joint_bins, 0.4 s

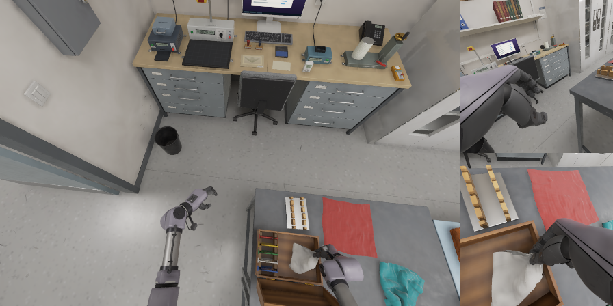R joints -36 21 82 16 -38 63, 115 -419 877, -16 45 -88, 47 -75 -47, 0, tips 13 38 126, 21 52 126, 5 52 126, -12 43 56, -28 40 51. L joints -13 -4 92 53 -48 -51, 374 82 979, 8 -47 -88, -86 42 -30, 43, tips 15 -18 124, 23 -76 125, 5 -76 125, -11 -40 66, -27 -37 59. Torso joints 776. Base. Camera 220 -2 1867, 41 -1 -91, -3 -100 0

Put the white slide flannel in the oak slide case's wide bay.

138 125 123 126 119 117 2 128 128 128 128 128 128 128 128 128 128 128 128 128 128 128 128 128 128 128 128 128 114 128 128 128 128 128 128 128 128 128 128 128 128 128 128 128 128 128 128 128
